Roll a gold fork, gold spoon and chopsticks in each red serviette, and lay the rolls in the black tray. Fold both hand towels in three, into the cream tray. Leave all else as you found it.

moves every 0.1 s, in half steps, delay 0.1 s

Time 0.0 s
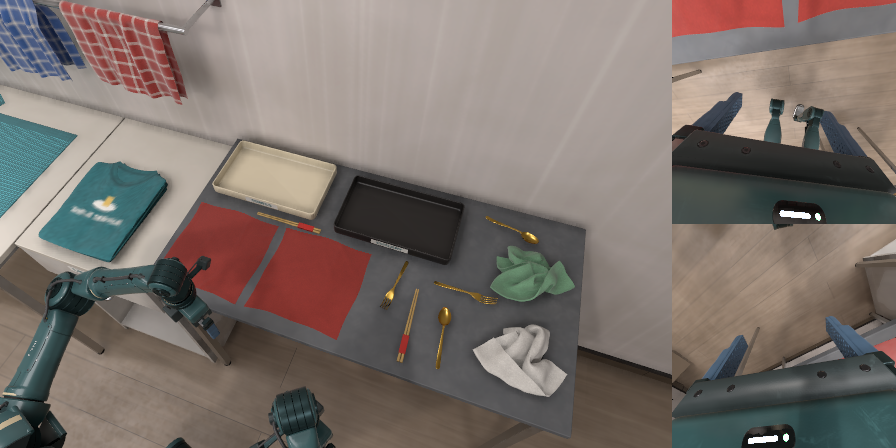C557 R475745284500600500423500564110e490724218 L408751346499600500576500435110e341728352

hold
R500496500 L500498500
R500488500e500488500 L500490500e500488500
R500478500e500478500 L500478500e500476500
R500468500e500468500 L500466500e500466500
R500460500e500462500 L500458500e502462499
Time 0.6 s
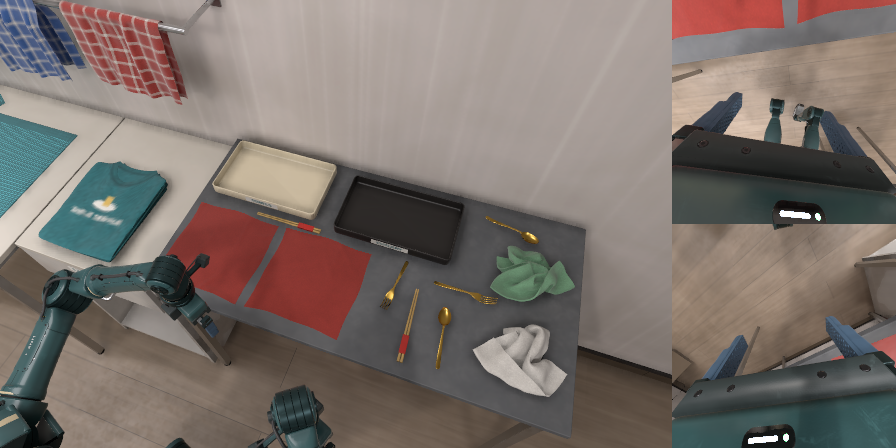C557 R475742284500600500423500564110e490721218 L408748346499600500576500435110e341725352

R500450500e499454503 L500450500e504456499
R500450500e499454503 L500452500e502456499
R500456500e500458500 L500456500e500456500
R500462500e500460500 L500460500e500458500
R500462500e500460500 L500460500e500460500
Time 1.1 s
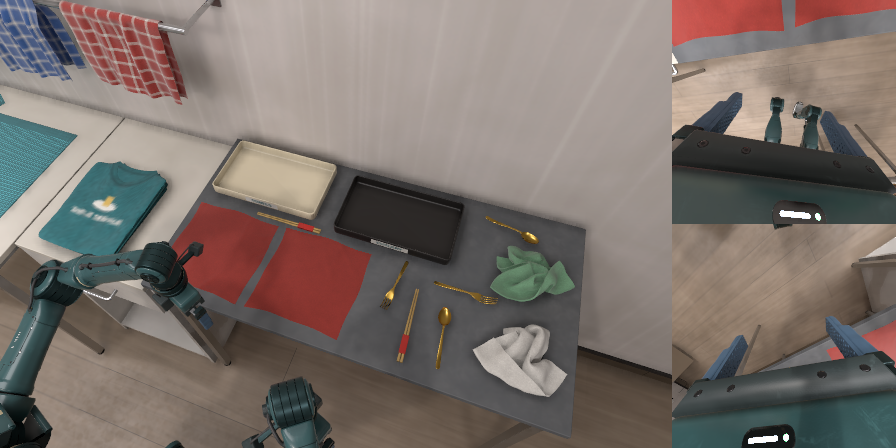C557 R475729284500600500423500564110e490709218 L408735346499600500576500435110e341714352

R500458500e500458500 L500458500e500460500
R500456500e500458500 L500458500e500458500
R500460500e500458500 L500462500e498460501
R500460500e500460500 L500460500e498460501
R500460500e500460500 L500458500e500460500
